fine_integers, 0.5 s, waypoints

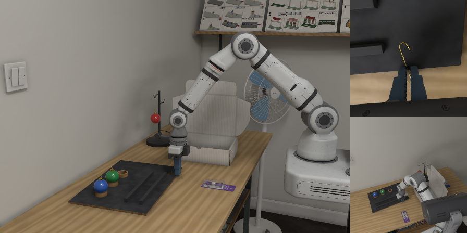R 584 138 21, 0 0 -100, -1 -100 0, 6. Base. Camera 174 1505 612, 29 -93 -25, -96 -30 1
58422,13778,2091,-31413,105,5,591,0,0,0

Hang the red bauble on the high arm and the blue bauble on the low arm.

57921,13620,2349,-31381,-1448,23,800,0,0,0
